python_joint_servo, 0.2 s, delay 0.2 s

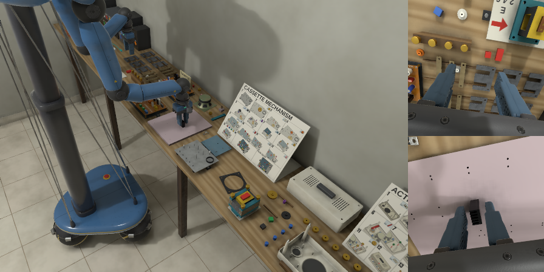R joints 5 2 83 0 -86 -96, 445 -252 33, 0 0 -100, -100 -2 0, 29. L joints 23 8 103 0 -111 -23, 446 370 180, 0 0 -100, 0 100 0, 60. Torso joints 845. Base. Camera -253 -1360 1068, 46 60 -65, 82 -58 4
right.servo_j([0.096, 0.043, 1.455, -0.004, -1.499, -1.683])
right.gripper.move(0.029)
left.servo_j([0.398, 0.142, 1.799, -0.001, -1.944, -0.401])
left.gripper.move(0.060)
torso.move(0.845)
base.move(0.000, 0.000, 0.000)

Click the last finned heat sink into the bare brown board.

right.gripper.move(0.000)
